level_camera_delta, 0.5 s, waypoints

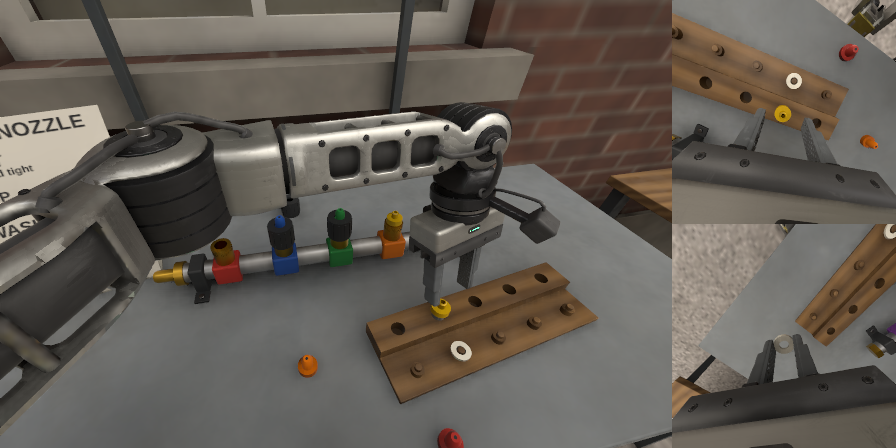R 437 260 230, 0 100 0, -94 0 34, 25. L 158 335 257, 10 98 -17, -88 0 -47, 51. Base. Camera 1250, 0 65 76, 100 0 0

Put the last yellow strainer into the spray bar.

R500500500500500500497 L499536501500500500494 B500500500
